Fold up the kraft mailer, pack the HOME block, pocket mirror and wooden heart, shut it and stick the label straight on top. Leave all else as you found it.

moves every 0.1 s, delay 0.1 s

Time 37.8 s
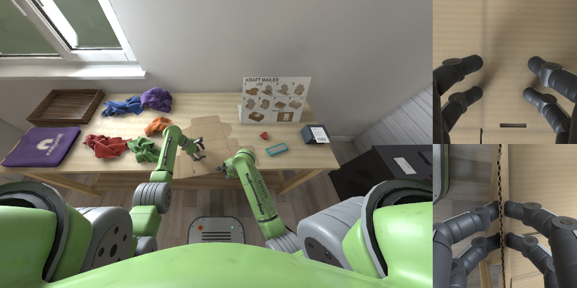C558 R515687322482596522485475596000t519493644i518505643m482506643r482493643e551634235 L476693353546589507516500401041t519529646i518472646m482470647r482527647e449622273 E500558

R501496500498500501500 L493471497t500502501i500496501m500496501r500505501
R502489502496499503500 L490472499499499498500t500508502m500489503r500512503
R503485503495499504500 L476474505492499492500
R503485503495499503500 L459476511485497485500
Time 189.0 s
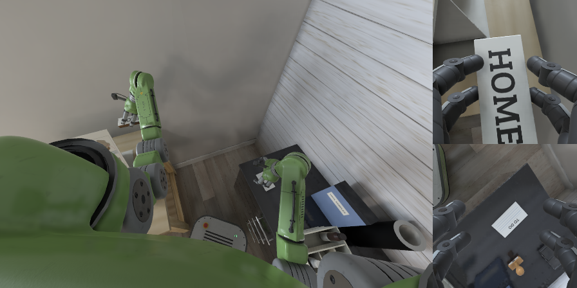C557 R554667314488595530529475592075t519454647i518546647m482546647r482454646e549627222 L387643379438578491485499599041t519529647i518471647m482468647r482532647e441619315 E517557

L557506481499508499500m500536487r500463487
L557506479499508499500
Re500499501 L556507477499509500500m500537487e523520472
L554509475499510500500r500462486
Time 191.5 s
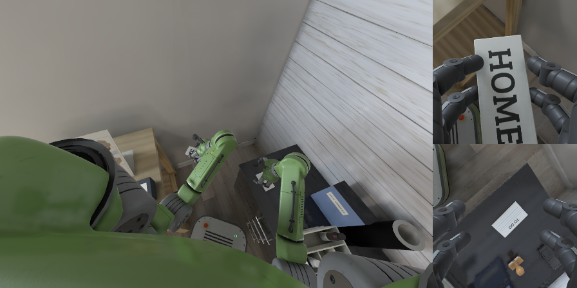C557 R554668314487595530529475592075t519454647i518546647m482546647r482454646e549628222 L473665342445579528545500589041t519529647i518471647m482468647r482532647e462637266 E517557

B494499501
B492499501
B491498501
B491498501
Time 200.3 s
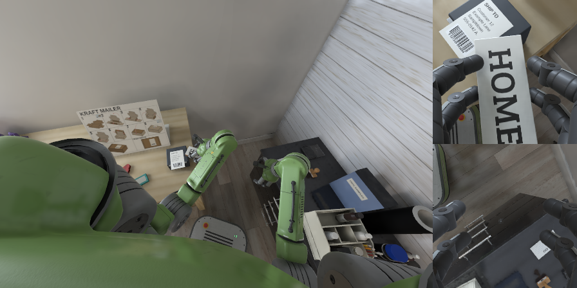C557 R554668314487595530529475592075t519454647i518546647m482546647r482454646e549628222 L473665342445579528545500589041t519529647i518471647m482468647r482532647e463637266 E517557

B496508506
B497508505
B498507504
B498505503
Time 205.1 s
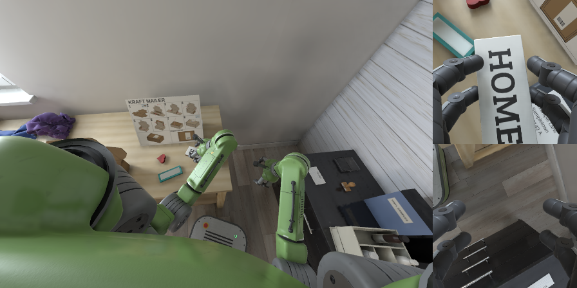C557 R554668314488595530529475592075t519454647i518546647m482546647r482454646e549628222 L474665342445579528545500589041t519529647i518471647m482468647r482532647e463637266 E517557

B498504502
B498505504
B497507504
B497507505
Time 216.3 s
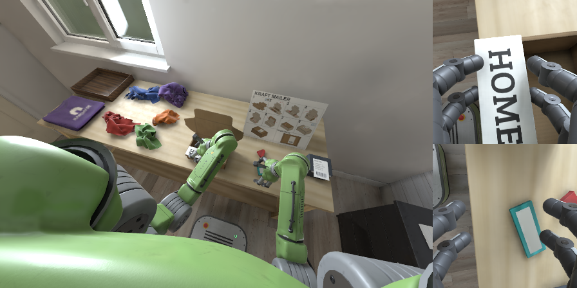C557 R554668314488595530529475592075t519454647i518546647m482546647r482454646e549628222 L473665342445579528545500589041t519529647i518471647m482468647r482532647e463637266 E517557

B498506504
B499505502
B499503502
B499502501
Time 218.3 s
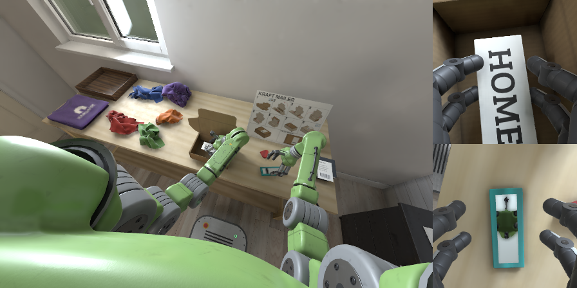C557 R578683329463593499499500600075t519454647i518546647m482546647r482454646e565623260 L491688362445579529547501588041t519529647i518471647m482468647r482532647e477636284 E517557

L498526498
L498519498t500504500i500496500m500537486r500464486
L499510498t500509500i500491500m500532488r500469488
Lt500510500i500490500m500529489r500472489
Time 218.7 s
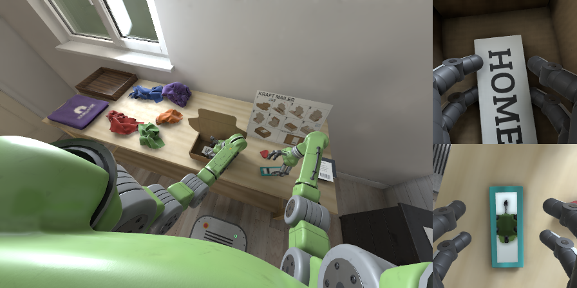C557 R579683329463593499498500600075t519454647i518546647m482546647r482454646e567623261 L491698362446579529547500588045t519531647i518470647m482468647r482532647e477637284 E517557

Lm500528490r500473490
Lm500527490r500474491
Lm500525491r500475492
Lm500524492r500477493
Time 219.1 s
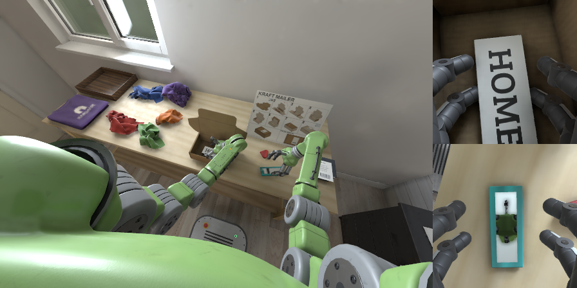C557 R578683329463593499498500600075t519454647i518546647m482546647r482454646e566623261 L491698362446579529548500588062t519539647i518461647m482468646r482532646e477637284 E517557

Lm500523493r500478493
Lm500522493r500479494
Lm500520494r500480494
Lm500519494r500482495
Lm500518495r500483495
Lm500517496r500484496
Lm500515497r500485497
Lm500514497r500486497
Lm500513498r500487498
Lm500512498r500489498
Lm500511498r500490498
Lm500509498r500491499
Lm500508499r500492499
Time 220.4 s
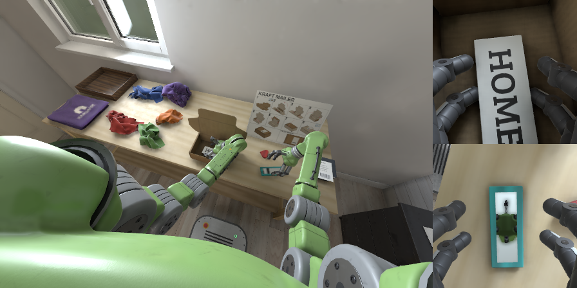C557 R578683329463593499498500600075t519454647i518546647m482546647r482454646e567623261 L491698362446579529548500588062t519539647i518461647m482467646r482533646e477637284 E517557

Lm500507499r500493499
Lm500506499r500494499
Lm500505500r500496500
Lm500503500r500497500
Lm500502500r500498500
Lm500501500r500498500
Lm500501500r500499500
Lm500499500r500501500
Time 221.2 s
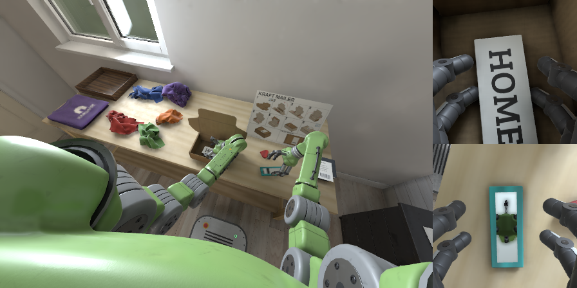C557 R578683329463593499498500600075t519454647i518546647m482546647r482454646e567623261 L491698362446579529548500588062t519539647i518461647m482466646r482534646e477637284 E517557

Lm500499500
Lm500498500r500502500
Lm500497500r500503500
Lm500496500r500504500
hold
L498500500
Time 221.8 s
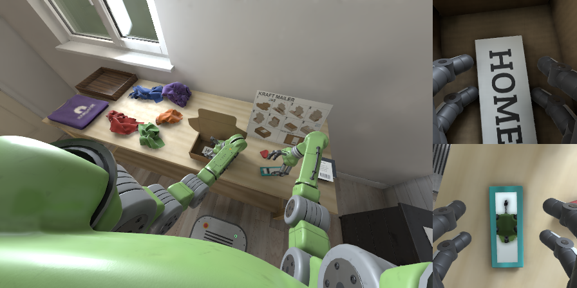C557 R578683329463593499498500600075t519454647i518546647m482546647r482454646e567623261 L491698362446579529548500588062t519539647i518461647m482463646r482537646e477637284 E517557

hold
Lm500499500
hold
hold
R500508500t500501500i500499500m500499500r500502500 L499487499
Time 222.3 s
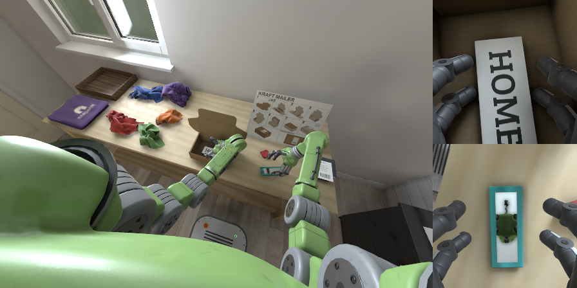C557 R578683329463593499498500600075t519454647i518546647m482546647r482454646e567623261 L491698362446579529548500588062t519539647i518461647m482461646r482539646e477637284 E517557

R500517500t500507499i500490499m500489499r500511499 L499474499
R500522499t500502500i500499500m500498500r500502500 L500461500
R501521499t500506499i500491499m500491499r500509499 L499453500
R500520499t500499500i500503500m500503500r500496501 L499449499
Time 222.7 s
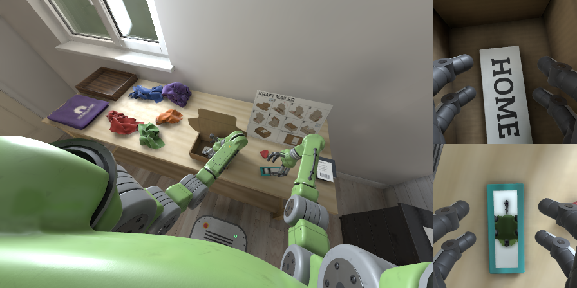C557 R579689330462593499498501600066t519458647i518540647m482540646r482461646e567625262 L491689362446579529548500588062t519539647i518461647m482461646r482539646e476636283 E517557

R500518499 L495452499499499500500t500497500i500503500m500503500r500497500
R499518499 L476465500497497495500t500492500i500508500m500508500r500492500
R499516499i500502500r500498500 L455480501494496489500t500488500i500512500m500512500r500488500
R498510499t500499500 L443488501492495486500t500488500i500512500m500512500r500488500
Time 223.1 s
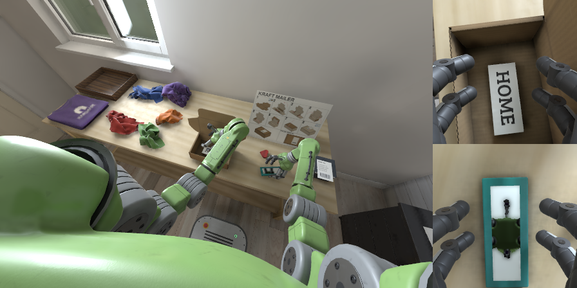C557 R579698330462593499498500600069t519458646i518542647m482542646r482457647e567627263 L487670362449581528547499588057t519536647i518463647m482463646r482537646e474634283 E517557

Rt500503500i500497500m500497500r500503500 L441488501492494485500t500497499i500505499m500505499r500495499e476499502
R499500499t500509500i500492500m500491500r500509500 L442489500493494485500t500486496i500521494m500521494r500480494e477498506
Rt500512500i500488500m500488500r500512500 L443489500494494486500t500497500i500504500m500503500r500497500
Rt500510500i500489500m500489500r500512500 L444489501494495486500t500491498i500512497m500511497r500489497
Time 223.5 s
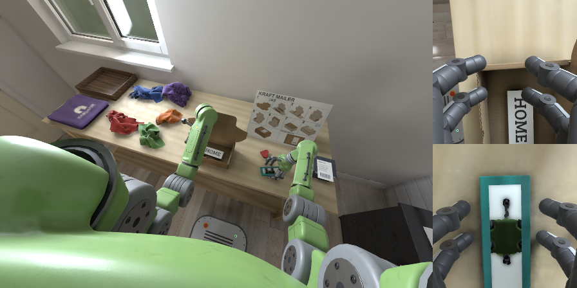C557 R579700330463593499498500600063t519461647i518540647m482540646r482459647e568628263 L464666362467593515540500592032t519525646i518477645m482476645r482524645e464633284 E517557

Rt500505500i500495500m500495500r500505500 L448490500494495487500t500483494i500523491m500523491r500477491
Rt500501500i500499500m500499500r500501500 L467493499497497492500t500503501i500495502m500496502r500504502
Rt500505498i500493498m500492498r500509498 L488497499
Rt500511497i500484496m500482496r500519496 L499499499500500500500
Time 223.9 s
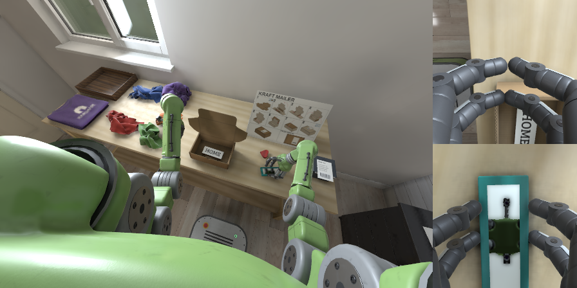C557 R579700330463593499498500600045t519470647i518531647m482533647r482465647e568628263 L444662362484598506534500594000t519511642i518494641m482493641r482507641e455629287 E517557

Rt500516495i500476492m500474492r500527492
Rt500510497i500484495m500477494r500524494
Rt500491503i500512504m500497501r500505500
Rr500506500 Lm500499500
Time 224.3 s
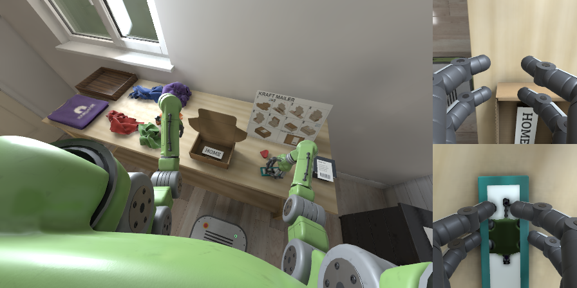C557 R579700330463593499498500600010t519485642i518511640m482531646r482467646e568628263 L444662362484599506534500594029t519523646i518478647m482478646r482522646e455629287 E517557

Rm500496501
Rt500496501m500495500r500508500
Rm500494500r500509500
Rr500510499 L501499499
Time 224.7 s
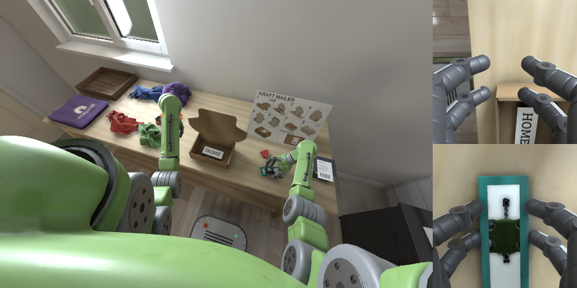C557 R579700330463593499498500600041t519472647i518528647m482532647r482466647e568628263 L444662362484598506534500594030t519523646i518477647m482477646r482522646e455629287 E517557

Rm500493499r500511499
Rm500492499r500512498 L501500500
Rr500513498
Rm500491499
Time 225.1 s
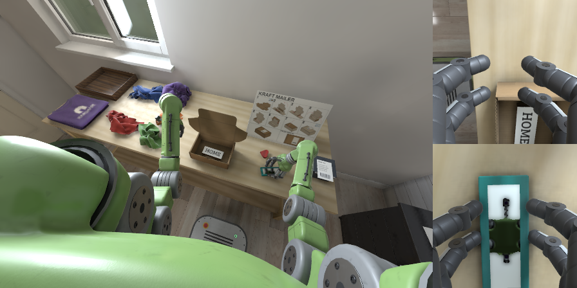C557 R579700330463593499498500600042t519471647i518529647m482532647r482467647e568628263 L444662363484598506534500594030t519523646i518477647m482477647r482522646e455629287 E517557

Rm500491498r500514498 L500499499
R500497499m500490498r500515497
R500491499m500489498r500516497
R500480500
R499470499m500487497r500516496
R489468501m500486497e495494498
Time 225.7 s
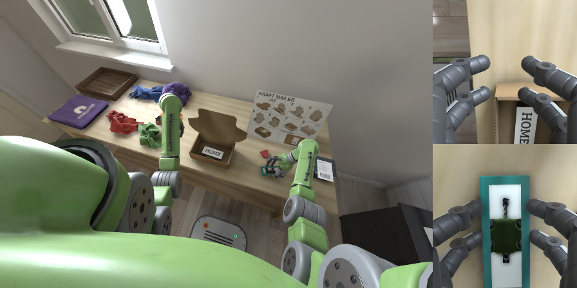C557 R579696330463593499498500600042t519471647i518529647m482533647r482468648e567627262 L444662362484598506534500594030t519523646i518477647m482477647r482522646e455629287 E517557

R470473505500501500500m500485497r500516496e488498498
R456478508500502500500r500516496
R452478510500503501500m500483496
R453477511500503501500m500482496r500517495
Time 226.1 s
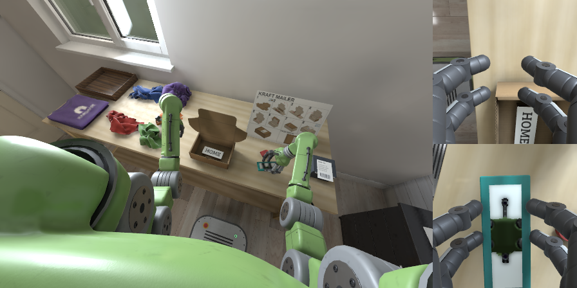C557 R569685332464593500500500600042t519471647i518529647m482534647r482469647e563625260 L444662363484598506534500594030t519523646i518477647m482477647r482522646e455629287 E517557

R454476510500504501500m500481495
R453476510500504501500r500518495
R453477511500504501500m500480495
R454479513500505501500m500480495
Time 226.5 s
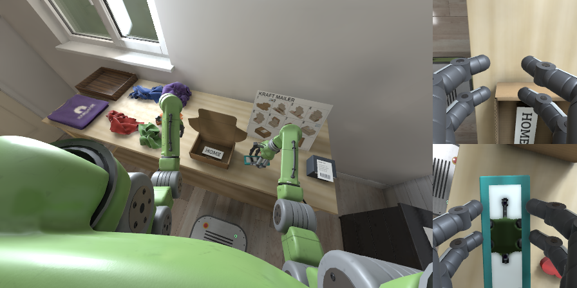C557 R549675337463593502505500600042t519471647i518529647m482533647r482469647e556622260 L444662362484598506534500594030t519523646i518477647m482477647r482522646e455629287 E517557

R453481514500505501500m500479495r500519495
R453484515500505501500m500478494
R453487516500506500500r500520495
R452492518500507500500m500477494r500520494
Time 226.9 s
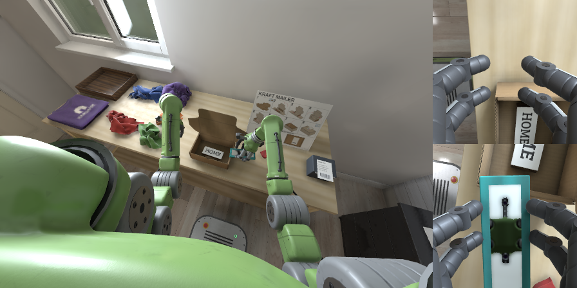C557 R529667343463593505513500599042t519471647i518529647m482533647r482468647e550619264 L444662363484598506534500594030t519523646i518477647m482477647r482522646e455629287 E517557

R452498519501507501500m500477494r500521494
R454505520501507501500m500476493e482499518
R456511521501507501500m500475493r500522494
R458517522501508500500
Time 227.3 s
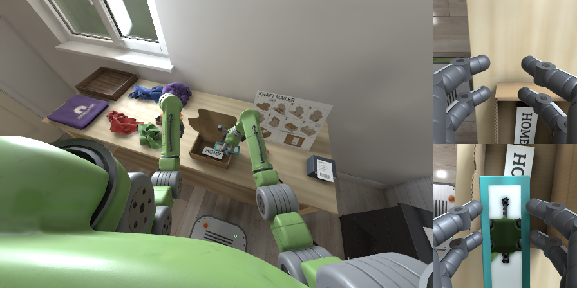C557 R508666352464593508523501597042t519471647i518529647m482533647r482468647e543616271 L444662362484598506534500594030t519523646i518477647m482477647r482522646e456629287 E517557

R461522522501508500500m500474493r500523494
R471520516501505500500r500523493
R487510508502503501500m500473492r500524493
R499502501502501501500
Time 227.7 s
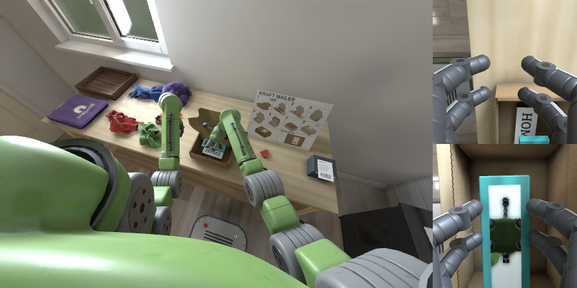C557 R492674361465593510532501595042t519471647i518529647m482532647r482468647e535613280 L444661362484598506534500594030t519523646i518477647m482477647r482522646e456629287 E517557

R503499498m500472492r500525493
hold
Rm500471491r500526492
hold
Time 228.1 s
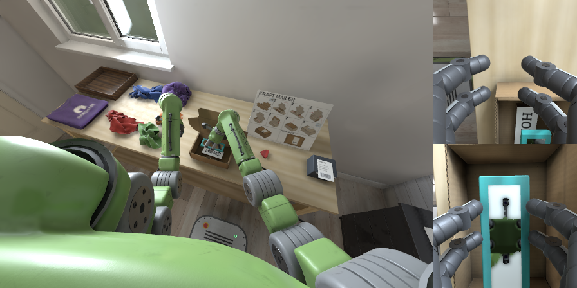C557 R491675362465593512533500595042t519471647i518529647m482532647r482468647e535614280 L444661362484598506534500594030t519523646i518477647m482477647r482522646e455629287 E517557

Rm500470491r500527492
hold
Rm500469490r500528491
R501500498
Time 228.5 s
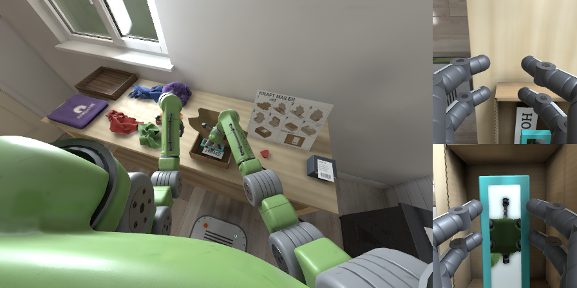C557 R491675362465593512533500595042t519471647i518529647m482532647r482468647e535614279 L444661362484599506534500594030t519523646i518477647m482477647r482522646e456629287 E517557

R501511498m500468490r500529491
R501525499
R500534499
R500535499m500467489r500530490
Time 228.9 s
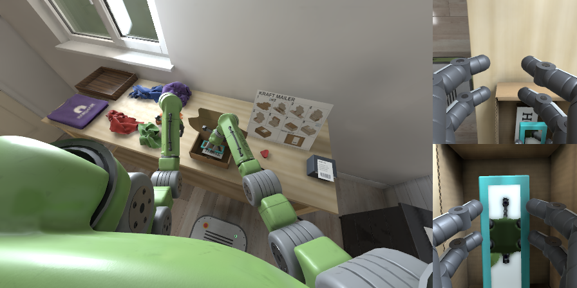C557 R491682362465593512533500595042t519471647i518529647m482532647r482468647e535615280 L444661362484598506534500594030t519523646i518477647m482477647r482522646e456629287 E517557

R501529499
R501520498t500498500i500502500m500468490r500529491
R501510498t500492500i500508500m500474491r500524492
Rt500490500i500510500m500477493r500520494
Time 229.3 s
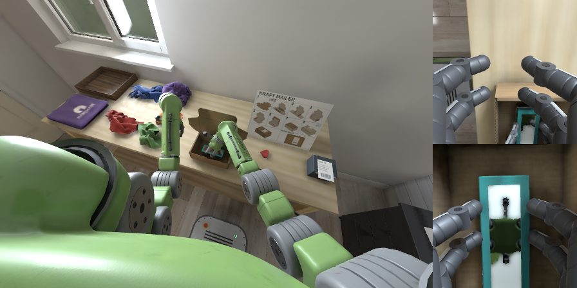C557 R491694361465593512533500595044t519470647i518530647m482532647r482468647e534617281 L444661362484599506534500594030t519523646i518477647m482477647r482522646e456629287 E517557

R501499499m500479493r500518494
Rm500481494r500518494
Rm500483495r500517495
R500499499i500501500m500485495r500516495
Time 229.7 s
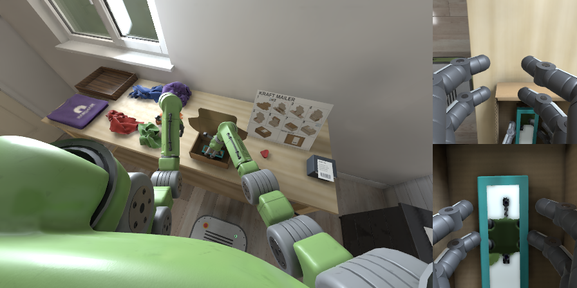C557 R491694362465593512533500595061t519461647i518538647m482531646r482466646e534618282 L444661362484599506534500594030t519523646i518477647m482477647r482522646e456629287 E517557

Rm500486496r500515496
Rm500487496r500514497
Rm500489497r500513497
Rm500490498r500512498
Rm500491498r500510498
Rm500493499r500509499
Rm500494499r500508499
Rm500495499r500507499
Rm500496500r500506500
Rm500497500r500504500
Rm500498500r500503500
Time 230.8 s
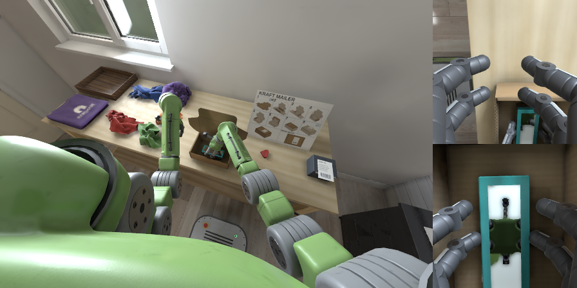C557 R491694362465593512533500595062t519461647i518539647m482533646r482467646e534618282 L444661362484599506534500594030t519523646i518477647m482477647r482522646e456629287 E517557

Rm500499500r500502500
Rm500501500r500501500
Rr500499500
Rm500502500r500499500
Rm500502500r500498500
Rm500503501r500496501
Rm500504501r500495501
Rm500503500r500496500
hold
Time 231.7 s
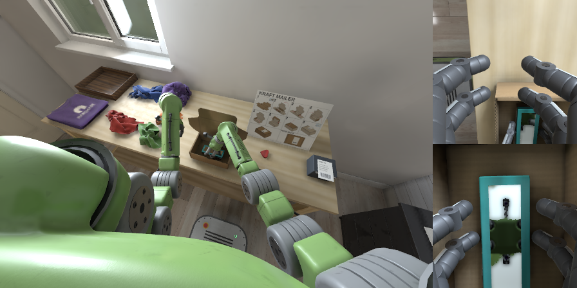C557 R491694362465593512533500595062t519461647i518539647m482538647r482463647e534618282 L444661362484599506534500594030t519523646i518477647m482477647r482522646e456629287 E517557

hold
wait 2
R502499498
hold
hold
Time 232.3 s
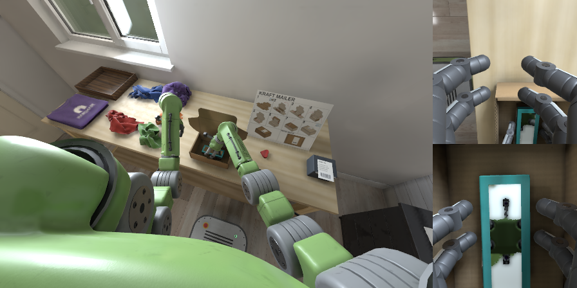C557 R491694362465593512533500595062t519461647i518539647m482539646r482461647e534618282 L444661362484599506534500594030t519523646i518477647m482477647r482522646e456629287 E517557

hold
R501487499
R501475499
R500466499
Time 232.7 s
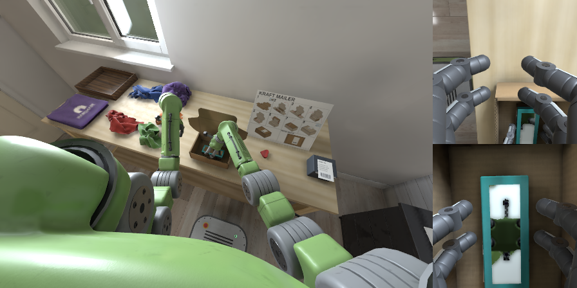C557 R491690362465593512533500594062t519461647i518539647m482539646r482461647e535618281 L444661362484599506534500594030t519523646i518477647m482477647r482522646e456629287 E517557

R500463498
R500460499
R505462497t500497500i500503500m500502500r500498500
R524477487501503499500t500492500i500509500m500508500r500492500e511505484
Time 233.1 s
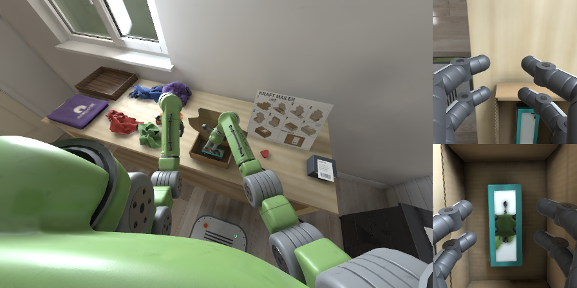C557 R491675362465593513533499594062t519461647i518539647m482539646r482460646e535614279 L444661362484599506534500594030t519523646i518477647m482477647r482522646e456629287 E517557

R545494476502505498500t500491500i500510500m500509500r500491500e521519468
R555504469502506498500t500493500e524522461
R557505469502506499500e523518461
R557506470501505499500e521515464
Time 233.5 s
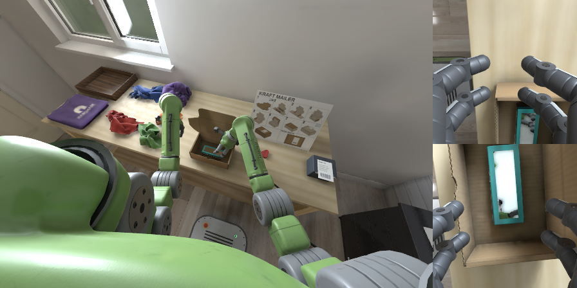C557 R510673352468593518540496592081t519452647i518548647m482548646r482452647e542620267 L444662362484599506534500594030t519523646i518477647m482477647r482522646e456629287 E517557

R558507473501504499500
R559508480500502500500
R561509488500501501500
R562510499499500502500
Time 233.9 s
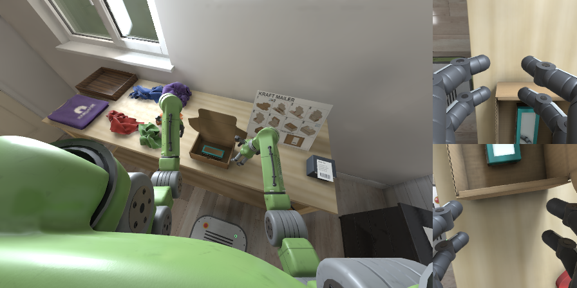C557 R534675343468592522544494590082t519451647i518549647m482548646r482452646e550626253 L444662363484599506534500594030t519523646i518477647m482477647r482522646e455629288 E517557

R561510509499499502500
R558510520499498502500
R556510527498498502500
R553508533498497502500
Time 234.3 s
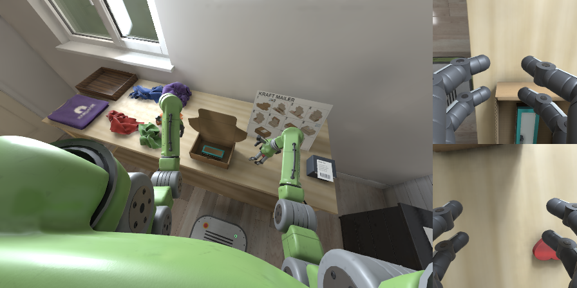C557 R559680349464591519542497591082t519451647i518549647m482548646r482452646e558625260 L444662363484599506534500594030t519523646i518477647m482477647r482522646e455629287 E517557

R548507533499497502500
R530503522
hold
hold
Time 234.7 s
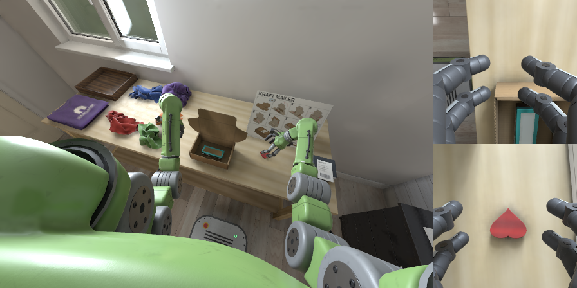C557 R575683359460590516539501592082t519451647i518549647m482548646r482452646e570616277 L444662362484598506534500594030t519523646i518477647m482477647r482522646e455629286 E517557

hold
hold
hold
R500501501
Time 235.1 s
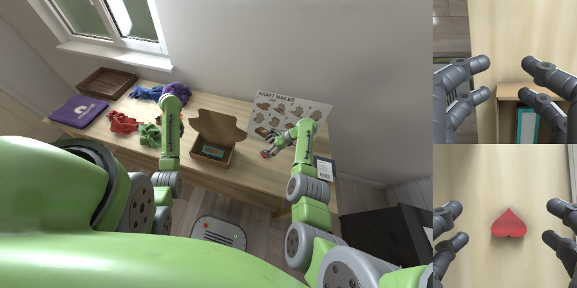C557 R575682359461591517539500592082t519451647i518549647m482548646r482452646e570617278 L444662363484598506534500594030t519523646i518477647m482477647r482522646e455629287 E517557

hold
hold
hold
R500508499500501500500t500503500i500498500m500498500r500502500
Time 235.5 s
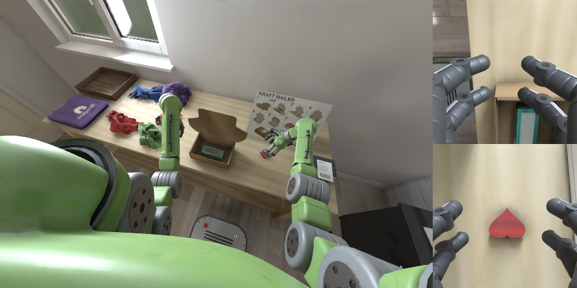C557 R575683359461591517539500592082t519451647i518549647m482548646r482452646e570617277 L444662362484598506534500594030t519523646i518477647m482477647r482522646e455629287 E517557

R500518500t500504500i500496500m500495500r500505500
R500522500500502500500t500509500i500488500m500487500r500513500
R501521500t499500500i500499500m500498500r500502500
R500519499t500498500i500501500m500503500r500497500
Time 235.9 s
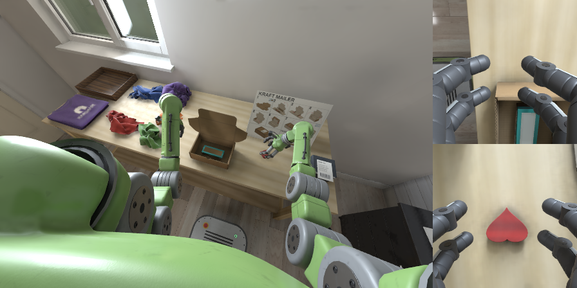C557 R575690360461591517541500591069t519457647i518542647m482541646r482459647e571618279 L444662362484598506534500594030t519523646i518477647m482477647r482522646e455629287 E517557

R500518499
R500517498t500499500r500497500
R500516499m500501500
R500510499
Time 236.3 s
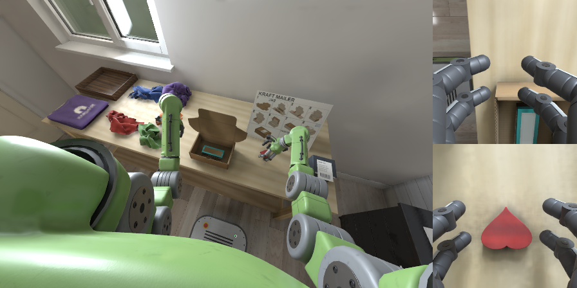C557 R575698360461591517541500591075t518454647i518545647m482546646r482454647e571619280 L444662362484598506534500594030t519523646i518477647m482477647r482522646e455629287 E517557

hold
hold
Rt500503500i500498500m500497500r500503500
Rt500508500i500492500m500491500r500508500
Rt500512500i500488500m500488500r500512500
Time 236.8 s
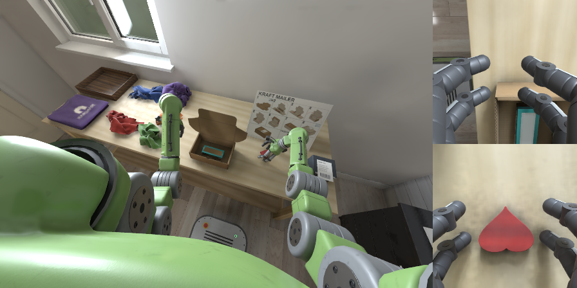C557 R575700360462591517541500591075t518454647i518545647m482545646r482454647e571619281 L444662362484598506534500594030t519523646i518477647m482477647r482522646e455629287 E517557

Rt500511500i500489500m500489500r500512500
Rt500509498i500487498m500487498r500514498
Rt500519495i500472492m500471492r500530492
Rt500525491i500463485m500459485r500541485
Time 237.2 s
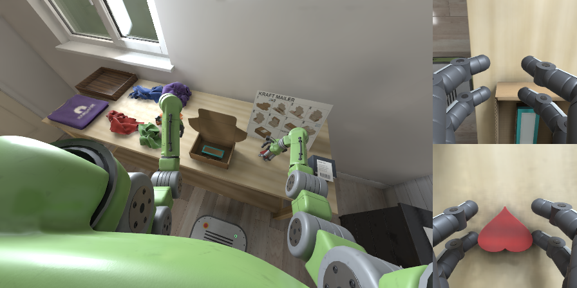C557 R575700360462591517541500591049t518468646i518532647m482536646r482464647e571619281 L444662362484598506534500594030t519523646i518477647m482477647r482522646e455629287 E517557

Rt500495502i500507502m500497501r500503501
Rm500497501r500503501
Rr500504500
Rm500495500r500506500
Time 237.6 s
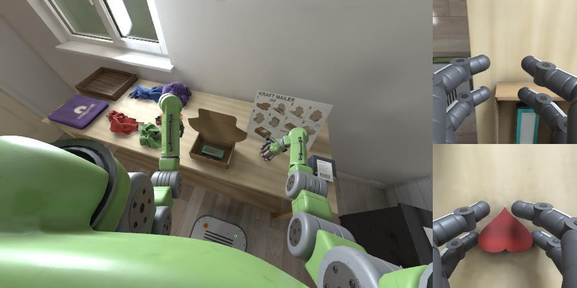C557 R575700360462591518541500591032t518473646i518521645m482536647r482464647e571619281 L444662362484598506534500594030t519523646i518477647m482477647r482522646e455629287 E517557

Rt500499500m500494499
Rm500493499r500507499
Rm500492499r500508499
Rm500491499
Rr500509499
Rm500490499
R500499498m500489498r500510498
R500493498r500511498
